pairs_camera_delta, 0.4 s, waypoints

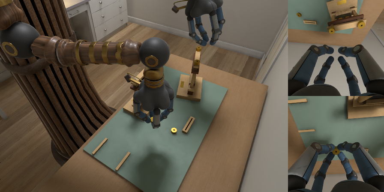R 35 84 707, 3 70 71, 99 -11 7, 19, tips 0 -19 179, 19 0 179, 0 20 179, -20 0 179. L 261 -227 760, 35 79 51, -24 -46 86, 26, tips 0 23 178, 23 0 179, 0 -23 179, -23 0 179. Base. Camera 720, -2 -70 -72

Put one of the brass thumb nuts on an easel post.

R: position x=-27 y=-92 z=-11 rotation rx=-0.8 ry=-31.3 rz=-31.4 grip=-15 thumb thumb_x=+0 thumb_y=+12 thumb_z=-6 index index_x=-15 index_y=+0 index_z=-8 middle middle_x=+0 middle_y=-17 middle_z=-9 ring ring_x=+15 ring_y=+0 ring_z=-8 | L: position x=+0 y=+0 z=+0 grip=+1 thumb thumb_x=+0 thumb_y=+1 thumb_z=+0 index index_x=+0 index_y=+0 index_z=+0 middle middle_x=+0 middle_y=+0 middle_z=+0 ring ring_x=+0 ring_y=+0 ring_z=+0 | base forward=+0 left=+0 turn_left=+0.0
